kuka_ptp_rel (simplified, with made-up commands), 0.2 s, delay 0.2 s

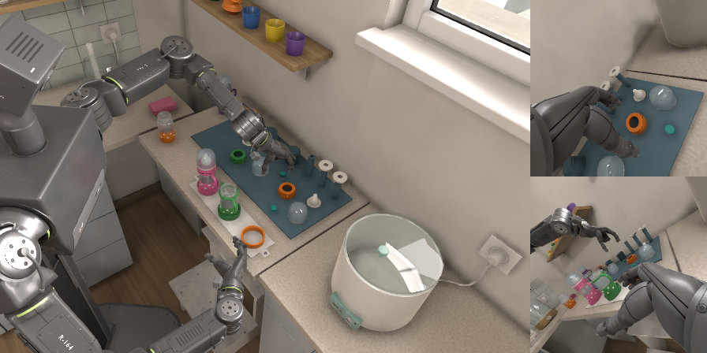R joints 30 26 -54 82 127 -51 -9, 417 53 91, -64 76 -14, 76 65 0, 76, tips 13 -5 104, 18 84 106, 3 84 106, -10 84 102, -23 82 89. L joints 99 62 -116 107 52 -58 77, 555 314 148, -1 0 -100, -96 -28 1, 70, tips 12 2 105, 20 -81 105, 5 -81 105, -8 -34 55, -18 -33 50. Torso joints 824. Base. Camera 516 -572 1028, 0 70 -72, 100 5 5

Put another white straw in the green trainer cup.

R: PTP_REL {A1 -0.05, A2 0.00, A3 0.00, A4 0.01, A5 -0.01, A6 0.01, A7 -0.05}
R: GRIP(76.5)
L: PTP_REL {A1 -2.64, A2 -6.44, A3 1.15, A4 -15.65, A5 7.60, A6 4.33, A7 -9.22}
L: GRIP(70.7)
